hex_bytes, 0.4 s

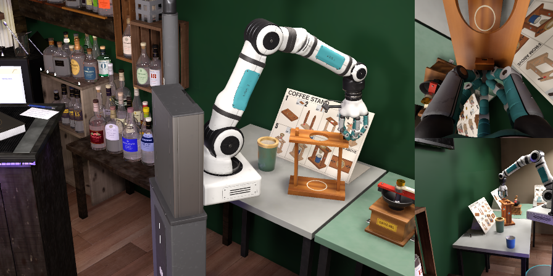R 544 862 1815, 9 100 -2, 90 -7 43, 12, tips 0 -17 146, 17 -3 145, 7 9 146, -8 12 145, -11 -3 146. Base. Camera 1110, 0 43 90, 100 -1 0

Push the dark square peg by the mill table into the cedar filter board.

7ED818803816825801E6F8007D880482981A80283582781A7F08198037CD7D881A800800800
